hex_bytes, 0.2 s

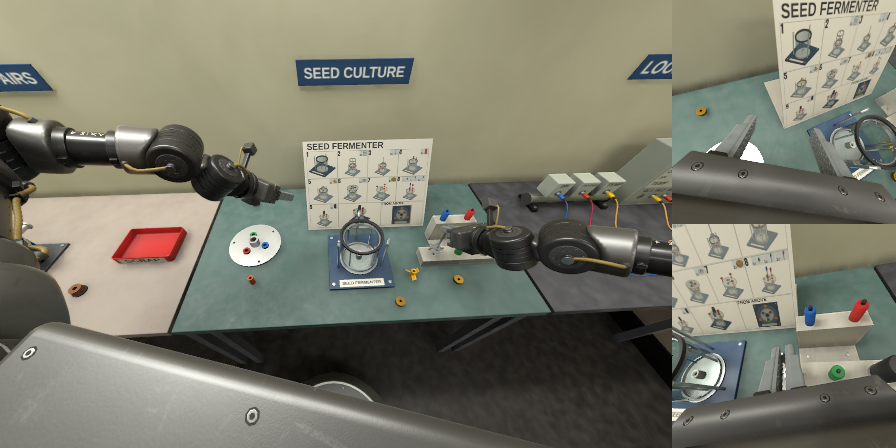R 333 520 419, -16 64 75, 98 0 21, 6. L -169 440 495, 36 71 60, 86 0 -51, 75. Base. Camera 685, 0 76 64, 100 0 0

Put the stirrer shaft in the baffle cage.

95476D6FE800800800FFF80080080080080080051F800800800
